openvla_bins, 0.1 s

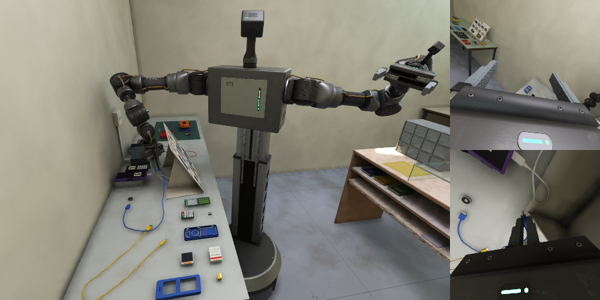R -344 95 1170, 14 90 40, 54 -41 73, 8. L 477 -182 627, -73 37 -58, -68 -48 55, 110. Base. Camera 696, 2 -91 -41

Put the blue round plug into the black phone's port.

125 124 139 128 115 125 0 128 128 128 128 128 128 255 128 128 128
